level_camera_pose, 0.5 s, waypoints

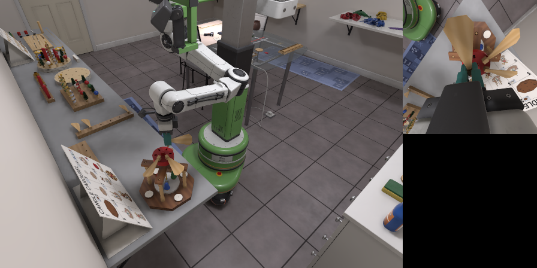R -132 667 722, 0 100 0, 8 0 -100, 12. Base. Camera 1718, 0 66 75, 100 -1 0
R467667430500600500508500400012 B500500500

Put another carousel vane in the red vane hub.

R469671428500600500514500401000
